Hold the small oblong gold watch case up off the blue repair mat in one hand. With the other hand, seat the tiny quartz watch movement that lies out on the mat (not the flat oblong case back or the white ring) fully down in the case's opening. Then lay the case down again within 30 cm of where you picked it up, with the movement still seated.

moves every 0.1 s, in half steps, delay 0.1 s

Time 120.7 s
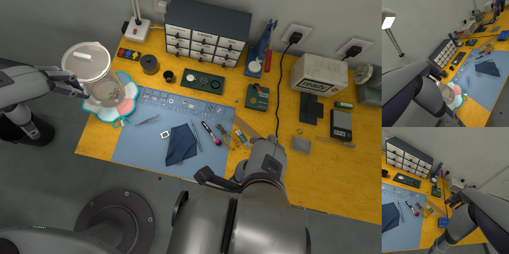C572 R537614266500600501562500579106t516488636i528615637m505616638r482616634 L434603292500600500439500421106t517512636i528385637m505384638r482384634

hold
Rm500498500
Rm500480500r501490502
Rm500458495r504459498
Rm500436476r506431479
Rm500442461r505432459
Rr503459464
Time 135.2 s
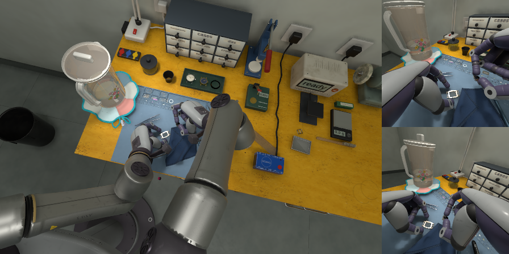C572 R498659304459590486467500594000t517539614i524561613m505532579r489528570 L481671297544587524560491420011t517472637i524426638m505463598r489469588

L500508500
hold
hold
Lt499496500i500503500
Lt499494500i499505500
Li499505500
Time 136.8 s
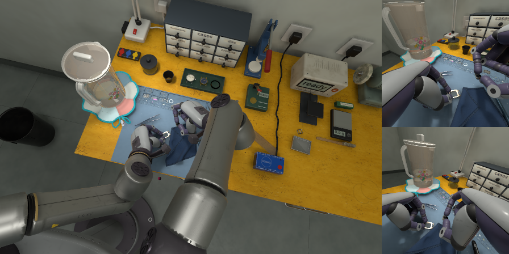C572 R498659304459590485467500594000t517539614i524561613m505532579r489528570 L481672297545586524560491420000t518459635i523441636m506465595r489471583

L500498500t499494498i499506498m500502495r500501496
L500490500t499493498i499507498m500502495r500501495
L502480501501500503500t499492498i499508497m500502495r500500496
L502472501499500504500t500493499i500506498m500502495r500501495
L500468500497500505500t500495499i500504499m500502495r500501495
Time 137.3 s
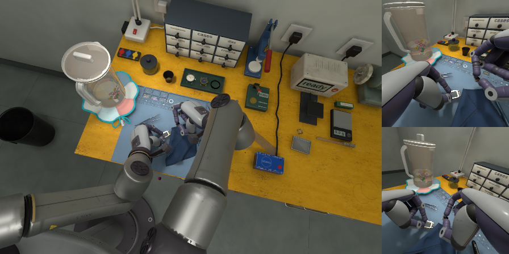C572 R498659304459590485467500594000t517539614i524561613m506532579r489528570 L481668297543587523560492420000t518459636i523442637m505467590r489471576

L502466501497500505500m500501495r500500495
L502466501499500504500m500501495r500500496
L502472501499500504500i500504498m500501495
L500484500m500501495
Lm500501495
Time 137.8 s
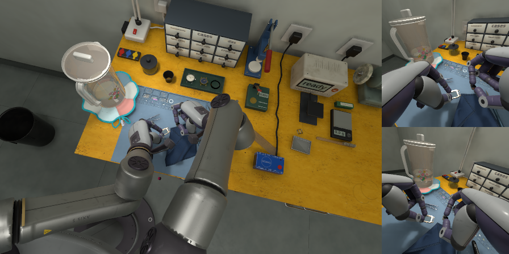C572 R498659304459590485467500594000t517539614i524561613m506532579r489528570 L481661298540589522560493420000t518458636i523442637m506468585r489472571

L500500500m500501495
Lm500500496
R498500499
R489504495500498500500
R480506491
R472510491500496500500
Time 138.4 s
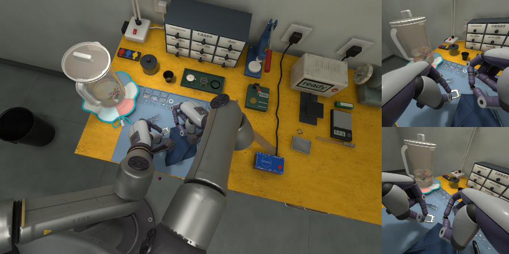C572 R496660303459590485466500594000t517539614i524561613m506532579r489528570 L481661298540589522560493420000t518458636i523442637m506468581r489472571

R469512489500494500500
R469512489500494500500
R472510488500496500500
R477512492
R486510493
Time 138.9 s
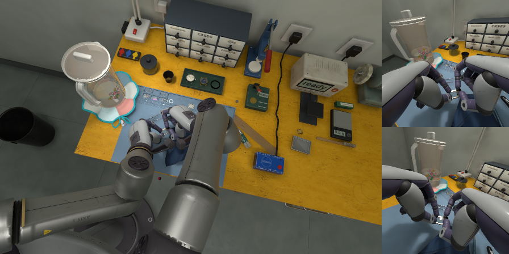C572 R488663300460590484462500593000t517539614i524561614m505532579r489528570 L481661298540589522560493420000t518458636i523442637m506468581r489472571

R492510497
R497508498
R498506499t501507495i500495497
hold
hold
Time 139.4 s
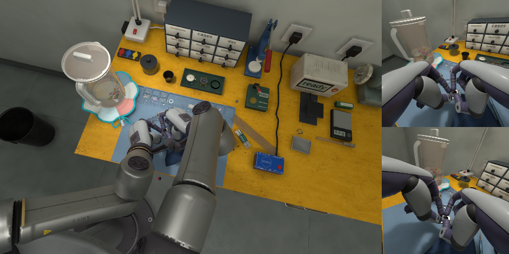C572 R486665299459590484462500593000t517539614i524561614m506532579r489528570 L481661298540589522560493420000t518458636i523442637m506468581r489472571

hold
Rt501503498i500497498 Lt500493497i499507497m500500498
R500500500t500500501i500500499 Lt500491497i499508497
Rt500498501i500501500 Lt500490496i499510495
Rt500497501i500502500 Lt500491497i499509496m500500498
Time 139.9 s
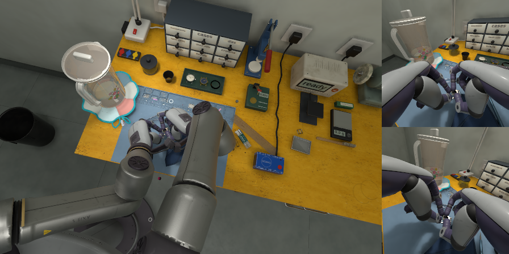C572 R487665299459590484462500593000t517539614i524562614m506532579r489528570 L481661298540589522560493420000t517458636i523441637m506468580r489472571

Rt500497500i500503500 Lt500496499i499504499
Li500504499
Ri500502501
Ri500502501
R502494501
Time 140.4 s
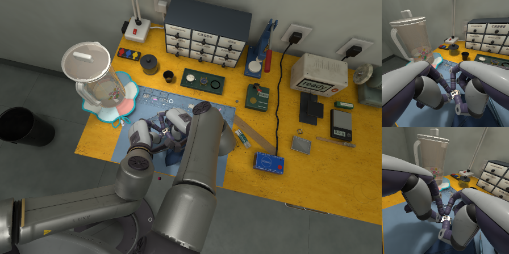C572 R487665299459590484462500593000t517536614i524564613m505532579r489528570 L481661298540589522560493420000t517458636i523441637m505468580r489472571

R503486502i500502501
R512482508
R524482514m500500505r500500505
R534484518t500500499m500502510r500501510
R535484519m500502510r500501512
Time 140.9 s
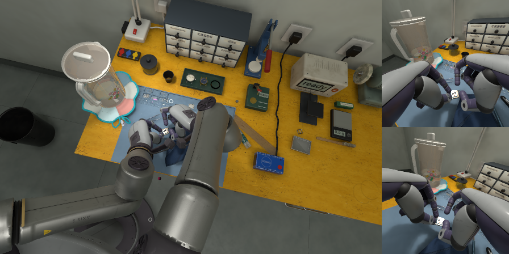C572 R491660302459590484462500593000t517536614i524566614m505533583r489528575 L482661298540589522560493420000t517458636i523441637m505468580r489472571

R525490512m500503510r500502510
R511496505t500501500m500502509r500502508
Rm500502508
Rm500501505r500501503
Rm500501503
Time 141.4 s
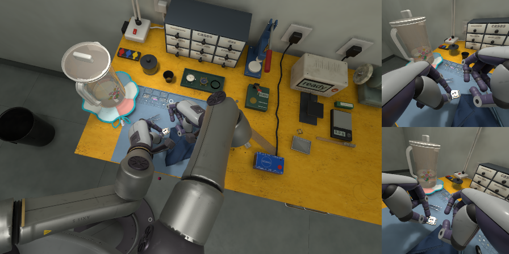C572 R495659303459590483462500593000t517537613i524566614m506536597r489530587 L481661298540589522560493420000t517458636i523441637m505468580r489472571

R504494501r500500501 L498506499
R512484501 L497520498
R519474501 L496530499
R526464501 L494536498
R532458500 L495534497
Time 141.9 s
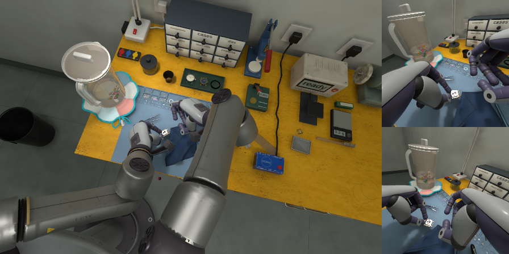C572 R499653304460590484462500593000t517537613i524566614m505536598r489530588 L481667297540589522560493420000t517458636i523441637m505468580r489472571

R534454499 L497526498
R530460499 L500516500
R522472500 L500514500
R514482500 L500510500
hold
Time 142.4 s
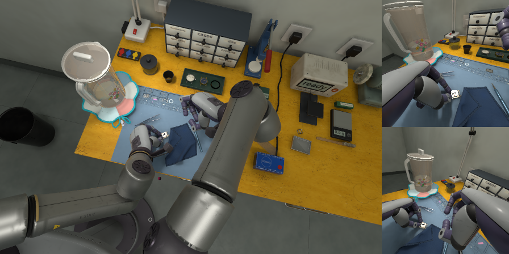C572 R506644303460590484462500593000t517537613i524566614m505536598r489530588 L480672297540589522560493420000t517458636i523441637m506468580r489472571

Lt500495498i499505497
L500502500t500493498i499507497
Lt501492497i500509496
Lt501494498i500507497m500500501r500500501
Lt500502499i500498499m500500506r500499508
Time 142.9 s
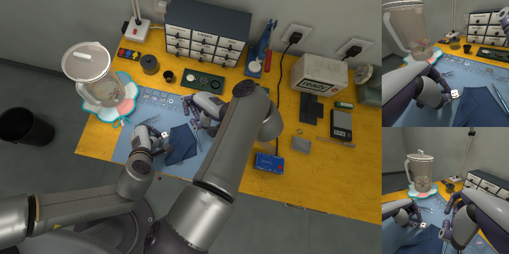C572 R506644303460590483462500593000t517537613i524566614m506536598r489530588 L480672297540589522560493420000t517458636i523441637m505468580r489472571

L500502500t499511501i501489501m500500511r500499513
Lt499514501i501485501m500498509r500499513
Lt499515502i501488502m500498507r500498510
Lm500496510
Lt500502500
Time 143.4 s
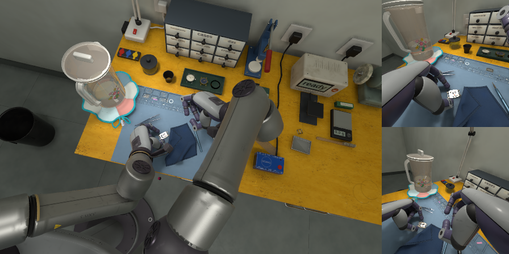C572 R506644303460590483462500593000t517537613i524566614m506536598r489530588 L480672297540589522560493420011t516473637i524426638m506466593r489470587

Lt500499500
hold
hold
L498494499
L497486498
L495476497
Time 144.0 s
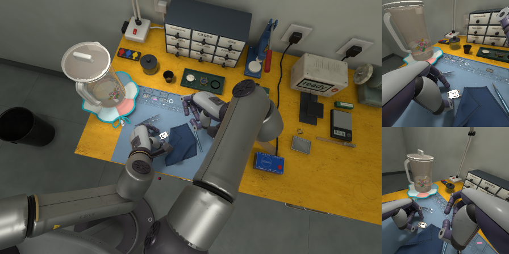C572 R506644303460590483462500593000t517537613i524566614m505536598r489530588 L480670297540589522560493420011t516472637i524426639m506464599r489470588

L492472494
L483462489
L473448479
L466438472
L461434471
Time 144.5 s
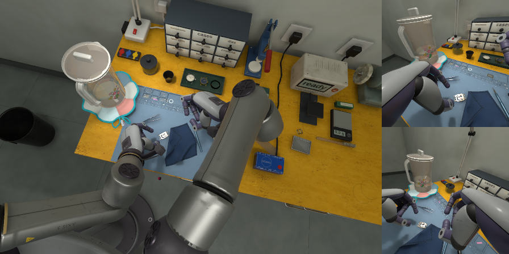C572 R506644303459590483462500593000t517537613i524566614m505536598r489530588 L474658292540589522560493420011t516472637i524426639m506464599r489470588

L466442475
L475456480
L485476490
L493490496
hold
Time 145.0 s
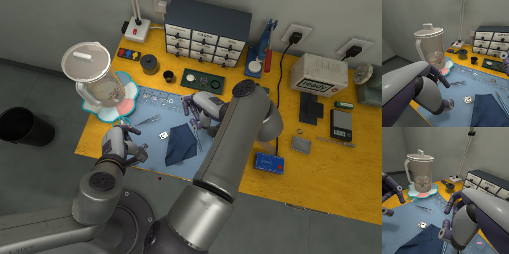C572 R506644303460590483462500593000t517537613i524566614m506536598r489530588 L468648288540589522560493420011t516472637i524426639m505464599r489470588

hold
hold
hold
hold
hold
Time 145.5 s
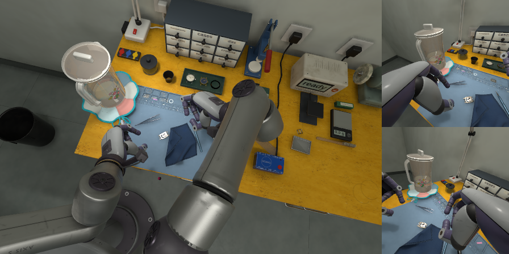C572 R506644303460590483462500593000t517537613i524566614m506536598r489530588 L468648288540589522560493420011t516472637i524426639m505464599r489470588

hold
hold
hold
hold
hold
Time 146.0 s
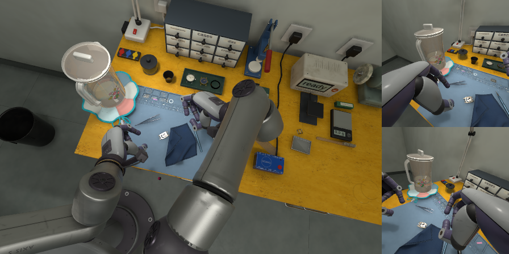C572 R506644303460590483462500593000t517537613i524566614m505536598r489530588 L468648288540589522560493420011t516472637i524426639m505464599r489470588

done
